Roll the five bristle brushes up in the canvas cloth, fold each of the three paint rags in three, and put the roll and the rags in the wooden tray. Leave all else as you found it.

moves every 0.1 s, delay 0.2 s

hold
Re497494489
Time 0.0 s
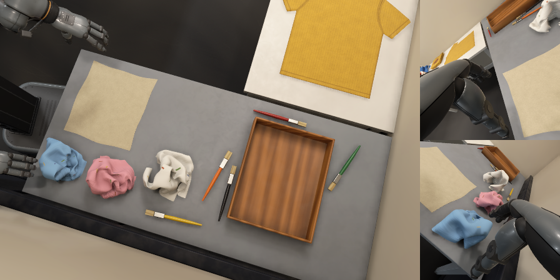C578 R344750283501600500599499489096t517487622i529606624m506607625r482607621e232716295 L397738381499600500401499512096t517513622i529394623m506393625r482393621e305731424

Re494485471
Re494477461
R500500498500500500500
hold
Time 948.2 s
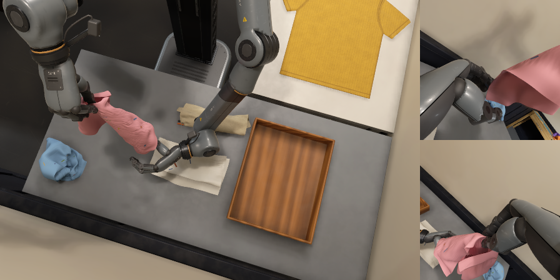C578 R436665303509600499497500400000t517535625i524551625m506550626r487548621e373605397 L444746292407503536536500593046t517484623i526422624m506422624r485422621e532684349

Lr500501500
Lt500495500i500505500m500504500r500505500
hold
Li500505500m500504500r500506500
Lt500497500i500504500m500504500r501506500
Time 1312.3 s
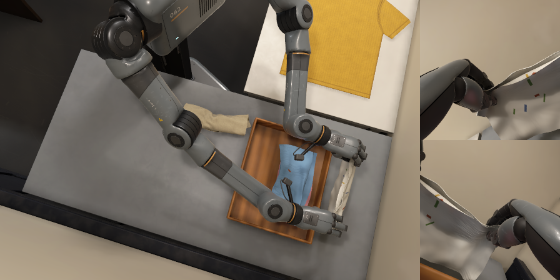C578 R599750240564575485571434476000t515553620i525565625m506573623r486564621e482715302 L617749286560575472429566524000t516460624i524443624m506445626r487450621e567719395

R500500500
Rr500501500
hold
R499502500500500501500 L499503500
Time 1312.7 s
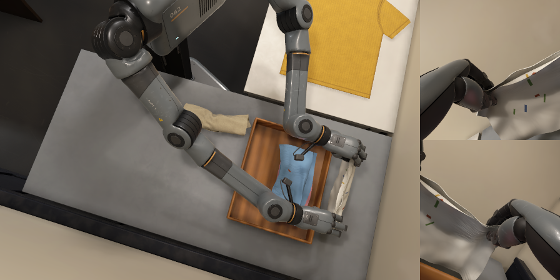C578 R599750240564575485571434476000t515553620i525565625m506573623r486563621e482715302 L617749286560575472429565525000t516460624i524443624m506445626r487450621e567719395

R498505500501500502500r500499500 L499506500500500501500
R497508499501500502500 L498509500501500502500
R496509499501500503500 L496510500501500503500
R494508500501500503500r500501500 L495510501501500503500
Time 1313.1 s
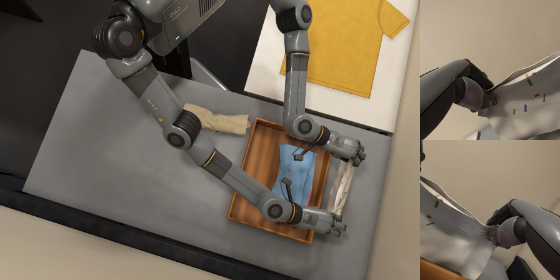C578 R598752240563576486572436475000t515553620i525565625m506573623r486564621e482715302 L616751285559576472428565525000t516460624i524443624m506445626r487450621e567719395

R492507501501500503500 L493508502501500503500
R488506501501500503500 L489506502501500503500
R486503502501500503500r500499500 L487504502501500503500
R485502502501500503500 L485503503501500503500
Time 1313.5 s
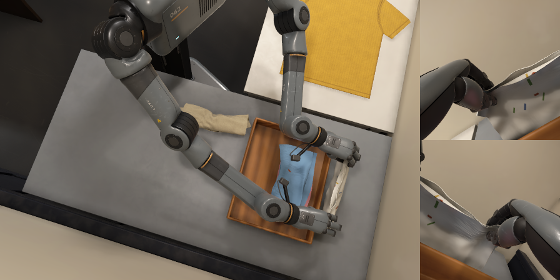C578 R596755240559579487575439474000t515553620i525565625m506573623r486564621e480716301 L613755286555579474425561526000t516460624i524443624m506445626r487450621e565721394

R485502502501500503500 L485502503501500503500
R484503503501500503500r500501500 L486502503501500503500
R485503503501500502500 L486503504501500502500
R485504503501500502500 L486504504501500502500
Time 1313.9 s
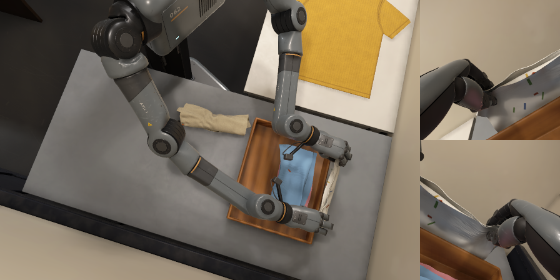C578 R589757241556582488578443473000t515553620i525565625m506573623r486563621e471717297 L607757287551582475422557527000t516460624i524443624m506445626r487450621e564723396

R486505503501500503500r500499500 L487506503501500503500
R486506502 L488507503501500503500
R487507502501500502500 L488508503501500502500
R487508502501500502500 L487508503501500502500
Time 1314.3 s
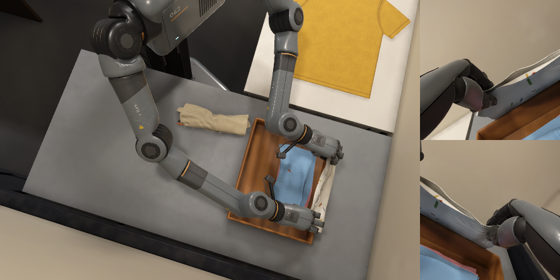C578 R583759242553584489580447472000t515553620i525565625m506573623r486564621e462717293 L601759288548584476420553528000t516460624i524443624m506445626r487450621e562725397

R487509502501500502500r500501500 L487509503
R487509503501500502500 L488509504501500502500
R488508503501500502500 L489509504501500502500e499502502
R488509503501500502500r500499500 L489509503
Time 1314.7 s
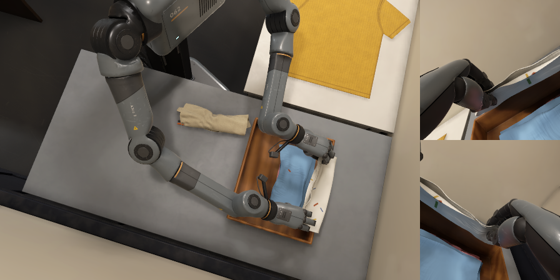C578 R577763244550586490581449471000t515553620i525565625m506573623r486564621e457717292 L595763289546586477419551528000t516460624i524443624m506445626r487450621e560727397

R488510503500499502500 L489509503500500502500
R488509502500500502500 L489509503501500502500
R489508502r500501500 L490509503501500502500
R492506502501500501500 L492507503
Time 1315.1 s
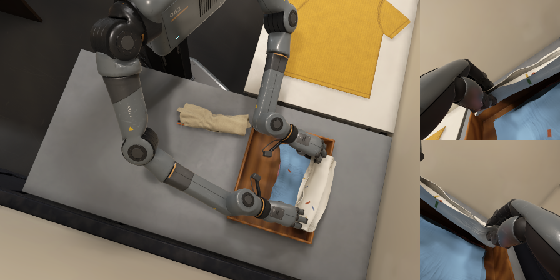C578 R572767245548587491583452471000t515553620i525565625m506573623r486563621e452718291 L590767291543587477417548529000t516460624i524443624m506445626r487450621e559728398

R495504501 L495504502
R498502500r500499500 L498502501
R499501500
hold
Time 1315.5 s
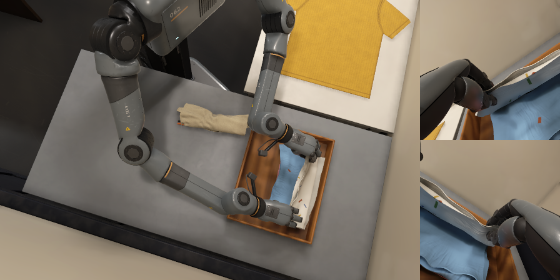C578 R569770246546588491583453471000t515553620i525565625m506573623r486564621e449718291 L587769291542588478417547529000t516460624i524443624m506445626r487450621e557730399

Rr500501500
hold
L500500501
R498501501r500499500 L499501501
R496503502500500501500 L497503502500500501500
R494504502 L494505503
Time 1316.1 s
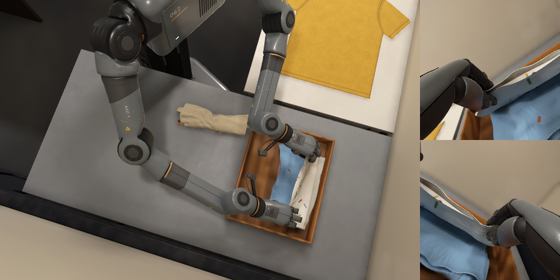C578 R569770246546588491583453471000t515553620i525565625m506573623r486564621e449718291 L587770291542588478417547529000t516460624i524443624m506445626r487450621e557730399

R493505503500500501500r500501500 L492505504501500501500
R491506504501500502500 L492506505501500502500
R491506504 L492506504
R492505503500500501500r500499500 L493506504500500501500
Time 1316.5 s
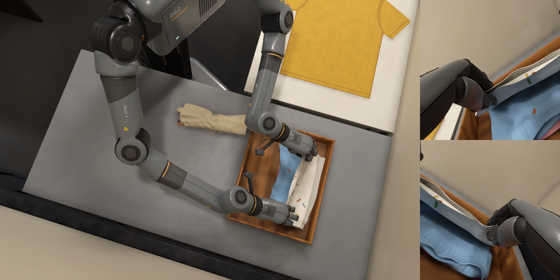C578 R567772247545589492584454471000t515553620i525565625m506573623r486563621e447718291 L584772292541589478416546529000t516460624i524443624m506445626r487450621e556731399

R492506503500500501500 L492506504501500501500
R492505503500500501500 L493505504
R492505503500500501500r500501500 L493505504500500501500
R493504503 L493504503
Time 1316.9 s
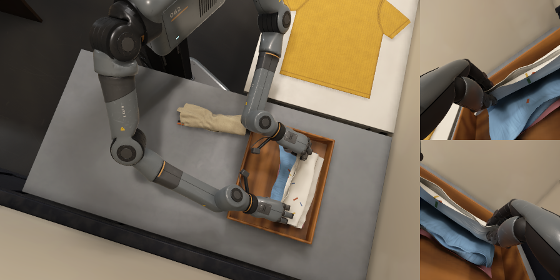C578 R563775249543590492585456470000t515553620i525565625m506573623r486563621e444718291 L580775294539590479415544530000t516460624i524443624m506445626r487450621e554732401

R493504503501499501500 L493504503500500501500
R493504502r500499500 L493504503
R494503502500500501500 L494503503501499501500
R495502502500500502500 L495502502
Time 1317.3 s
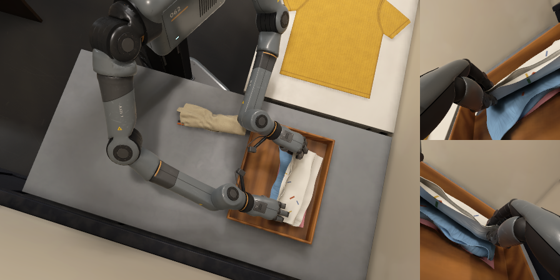C578 R560777250542590493586458470000t515553620i525565625m506573623r486564621e441718291 L577777295538590479415543530000t516460624i524443624m506445626r487450621e553733402

R495501501r500501500 L496501502500500501500
R496500501 L497501502
L498500502
Rr500499500 L499500501
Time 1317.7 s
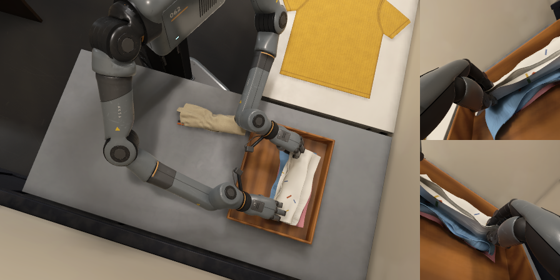C578 R557778251541591493586459470000t515553620i525565625m506573623r486564621e439717290 L575777296537591480414541530000t516460624i524443624m506445626r487450621e552734402

hold
hold
hold
R501499499501500501500r500501500 L500500500501500501500
R502499499501500502500t504509495i499489496m500499500r500503500 L500500500501500502500t503480491i499509496m500506496r500496501
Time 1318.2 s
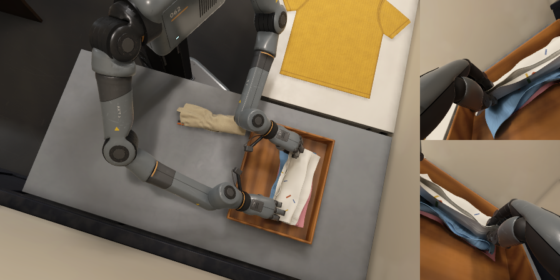C578 R557778251541591493586459470000t515553620i525565625m506573623r486563621e438717290 L575778296536591480414541530000t516460624i524443624m506445626r487450621e552734402

R503498499501500503500t502487502i500501499m500503501r499509500 L500500501501500503500t501501498i501494500m500491499r499484502
R503499499501500504500t502466504i501512500m500506501r499514500 L500501501501500504500t501522500i502481501m500481500r498474501
R504498499501500504500t502465503i501516500m500506501r499512500 L500500500501500504500t500528501i502478501m500477500r498473500
R503498500502500504500t501471501r499508500 L499500500501500504500t500525501i502483500r499484498
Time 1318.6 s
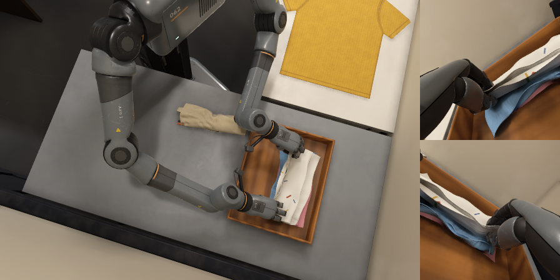C578 R558777250537593495588463470006t516547621i525565624m506575624r485569621e440714288 L574778297533592481412538530003t517460623i525440624m506440624r486441622e551734402

R500499499502500505500t500487499 L498500501502500505500t500511499e503499500
R499500500502500505500t500495500m500501500 L498500501502500505500i500498500r500499499
R498499500502500505500 L498500501502500505500
R498499501502500505500 L497500501502500505500
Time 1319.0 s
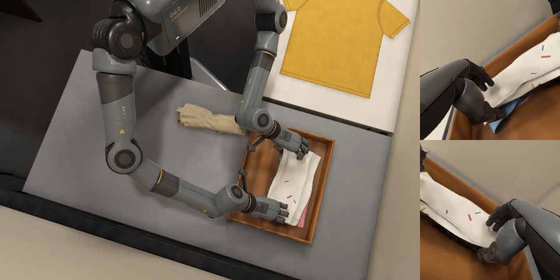C578 R558777250531595497590470469049t517514623i527580624m506579624r484580621e444706283 L574778297527595483410531531050t517486624i527420625m506420625r484420621e552734402

R498499501502500505500 L498500501502500505500
R498500501501500505500 L498500501502500505500t500500501
R498499501501500505500e507488496 L498499501502500505500
R498499500502500505500 L498499500501500505500
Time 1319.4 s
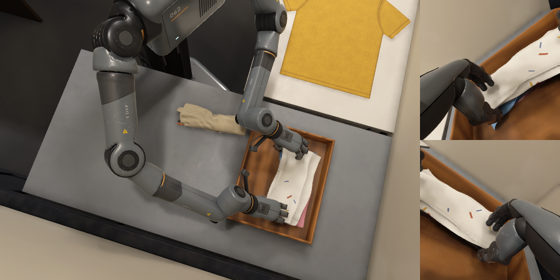C578 R557777251524597500592477468050t517513624i527580624m506580624r484580621e447699280 L573778297519597486408523532050t517486623i527420625m506420625r484420621e552734402

R498499500502500505500 L498499501501500505500
R499498501502500505500 L498499501502500505500
R498498501502500505500 L499499501502500505500
R498499500502500505500 L498499501502500505500
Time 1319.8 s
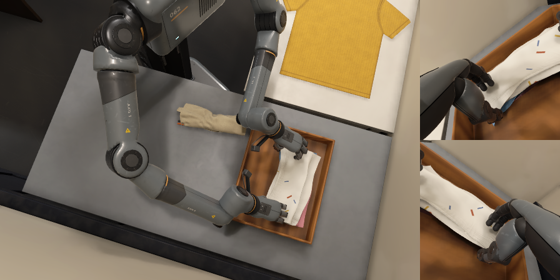C578 R556777251516599502593485468050t517513624i527580624m506580624r484580621e450694278 L571778298512599488407515532050t517486624i527420625m506420625r484420621e551734402

R498499500502500505500 L498499501502500504500e504498499
R498498501502500505500 L498498501502500504500
R498498501501500505500 L499498501501500505500e507496499
R499497501501500504500 L499498501501500505500
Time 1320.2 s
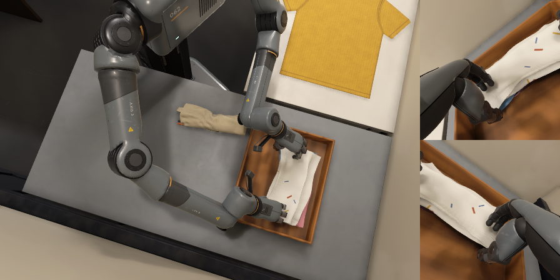C578 R555777251509599505594493467050t517513624i527580624m506580624r484580621e452690277 L570778298505600491406507533050t517486624i527420625m506420625r484420621e552734401

R499499501501500504500 L499498501501500504500
R499499500501500503500 L498499500501500502500
L499500500501500501500
hold
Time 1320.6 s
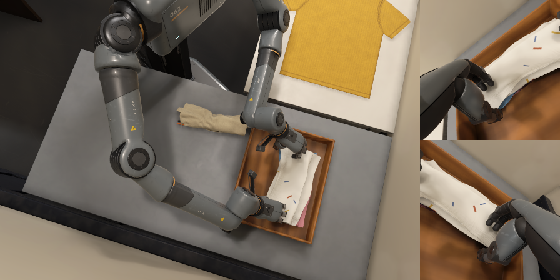C578 R554776252503600506594500467050t517513624i527580624m506580624r484580621e455687277 L570777299498600493406501533050t517486624i527420625m506420625r484420621e554733401

hold
R500495501500500499500 L500495501t500506500i501495500m500495500r499494500e507496500
R499489501 L499489501t500511500i501489500m500489500r499489500e510494500
R498482500499500498500 L498482501t500513500i501488500m500488500r499488500e508495499
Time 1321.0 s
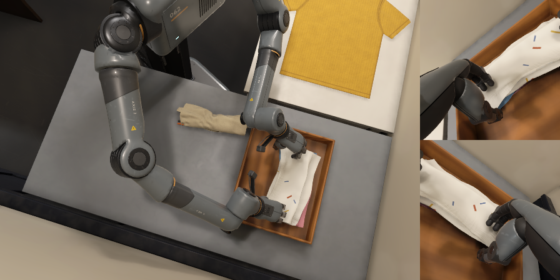C578 R553776252502600507595500467050t517513624i527580624m506580624r484580621e455687277 L569777299498600494406500533050t517486624i527420625m506419625r484420621e554732401

R496478501499500497500 L497476502
R493476502499500497500 L494474503500502500500
R490476502499500497500 L491473505501504500500
R482479503499501496500 L483474509501508499500
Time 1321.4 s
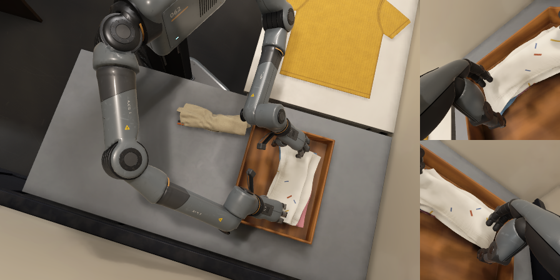C578 R552768252506600506594497467050t517513624i527580624m506580624r484580621e451682276 L569768299498600493406500533076t517499624i528408625m506407625r483407621e557730401

R474482503498502496500 L476476513502513499500
R469484504498502496500e469478502 L471478515502515499500e502501505
R469486504499502496500e471477504 L470481515502516499500e506500510
R470491503499503496500e476478505 L472487515502516500500e507500512
